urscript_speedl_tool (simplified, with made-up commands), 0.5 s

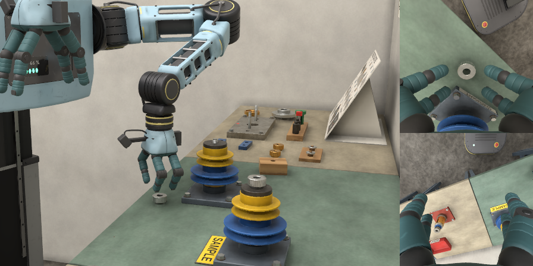R -242 130 884, 0 100 0, 57 0 82, 112, tips 19 -66 131, 19 66 131, -19 66 131, -19 -66 131. L -83 405 1180, 0 100 0, -42 0 91, 45, tips 19 31 115, 19 -31 115, -19 -31 115, -19 31 115. Base. Camera 1302, 0 23 97, 100 -1 0

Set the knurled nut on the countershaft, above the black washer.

right: speedl(in_tool([0.000, 0.000, 0.000, 0.00, 0.00, 0.00]), a=5)
right: rq_move(0)
right: set_thumb([0.000, 0.000, 0.000])
right: set_index([0.000, 0.000, 0.000])
right: set_middle([0.000, 0.000, 0.000])
right: set_ring([0.000, 0.000, 0.000])
left: speedl(in_tool([-0.003, 0.000, 0.064, 0.00, 0.00, 0.00]), a=5)
left: rq_move(201)
left: set_thumb([0.000, -0.005, -0.001])
left: set_index([0.000, 0.004, 0.000])
left: set_middle([0.000, 0.004, 0.000])
left: set_ring([0.000, -0.004, 0.000])
set_base([0.000, 0.000, 0.000])
